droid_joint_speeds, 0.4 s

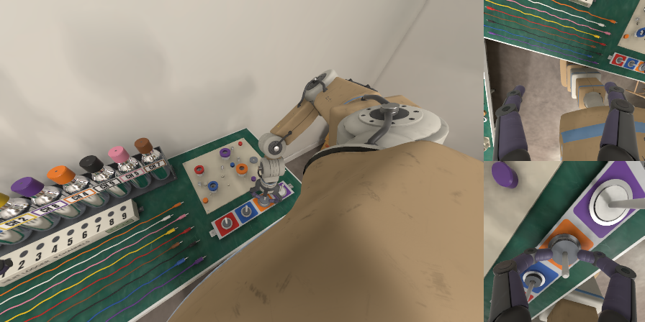R joints 69 62 -122 121 -48 -33 -63, 196 -360 18, -1 0 -100, -93 -37 1, 35, tips 0 -25 130, 0 27 131. L joints 141 25 -98 114 -84 48 -91, 294 182 448, 0 0 -100, 0 -100 0, 126, tips 0 75 146, 0 -74 147. Torso joints 557. Base. Head -49 51. Camera 67 -60 665, 41 -48 -77, -76 -65 0

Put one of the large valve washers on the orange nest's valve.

[-0.04, -0.01, 0.00, -0.04, 0.05, 0.00, -0.04, 0.84, 0.000, 0.000, 0.000, 0.000, 0.000, 0.000, 0.00, 0.00, 0.00, 0.00, 0.00, 0.00, 0.00, 0.00, 0.000, 0.000, 0.000, 0.000, 0.000, 0.000, 0.000, 0.000, 0.000, 0.000, 0.00, 0.00]
